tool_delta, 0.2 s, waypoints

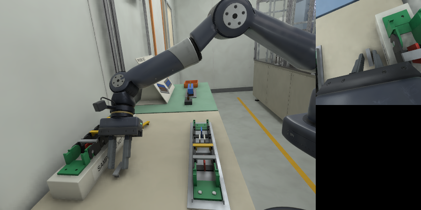R -134 273 399, -11 81 -58, -98 1 19, 28. Base. Camera 1179, -3 30 95, 99 11 0

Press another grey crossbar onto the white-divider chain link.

R499500501499500501500
